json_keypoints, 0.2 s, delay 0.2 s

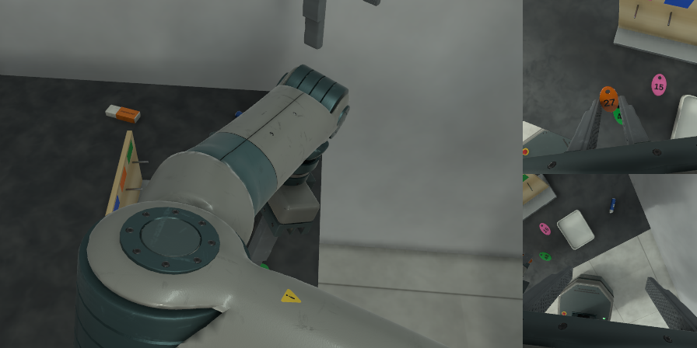R 692 -148 292, 0 0 -100, 0 -100 0, 128. L 631 137 77, 15 29 -94, 89 -45 0, 31. Camera 308 477 752, 44 -52 -73, -76 -65 0
{"right": {"points": [692.0, -147.5, 411.9, 691.7, -73.7, 291.8, 691.7, -221.7, 292.0]}, "left": {"points": [613.5, 101.6, 190.1, 653.6, 125.4, 76.6, 608.4, 148.5, 76.9]}}

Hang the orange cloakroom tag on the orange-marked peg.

{"right": {"points": [691.6, -147.9, 411.9, 691.4, -74.1, 291.8, 691.4, -222.1, 292.0]}, "left": {"points": [667.9, 47.4, 161.8, 742.7, 100.9, 82.2, 712.7, 127.4, 81.9]}}
